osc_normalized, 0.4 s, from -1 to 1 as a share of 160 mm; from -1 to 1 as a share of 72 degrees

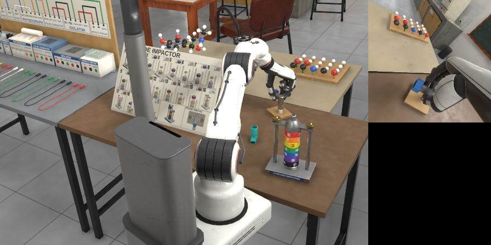R 830 322 92, 0 1 -100, 92 -40 0, 19, tips 22 45 176, 34 85 178, 10 86 178, -14 58 83, -30 58 75. Base. Camera -704 -715 1083, 57 63 -52, 71 -70 -7

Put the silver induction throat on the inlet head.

[-0.163, -0.142, 0.221, 0.003, 0.003, 0.169, 0.94, 0.000, 0.000, 0.000, 0.000, 0.000, 0.000, 0.000, 0.000, 0.000, -0.005, 0.013, -0.015, -0.003, 0.006, -0.011, 0.000, 0.000, 0.000]
